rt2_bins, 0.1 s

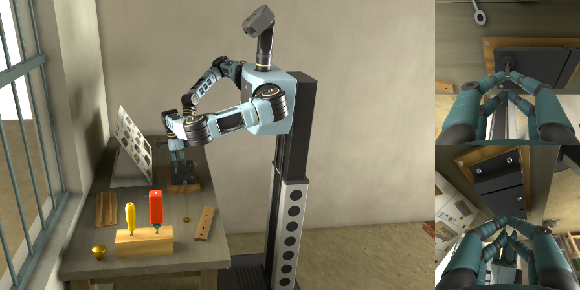R 359 -179 160, 16 55 -82, -96 28 0, 0, tips 18 -6 131, 19 7 130, -19 5 130, -19 -8 130. L 389 -54 119, -16 0 -99, -2 -100 0, 2, tips 19 9 130, 19 -9 130, -19 -5 130, -19 5 130. Base. Camera 440 1355 830, -14 -90 -40, -99 14 2

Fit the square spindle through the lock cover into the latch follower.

0 128 128 128 128 128 128 255 128 128 128 128 128 128 128 128 128 128 128 128 128 128 126 128 128 128 255 128 128 128 128 128 128 128 128 128 128 128 128 128 128 128
